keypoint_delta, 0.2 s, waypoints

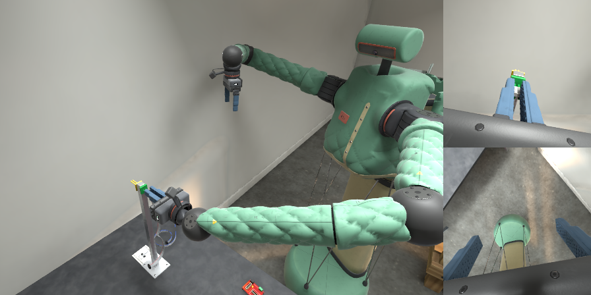R 49 416 1112, 0 100 0, -28 0 96, 110. L -217 529 623, -77 0 64, 64 0 77, 10. Camera 1737, 1 50 86, 100 -1 0

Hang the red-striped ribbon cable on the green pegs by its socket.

R500500501501500499501500499 L494503505495498494507497510
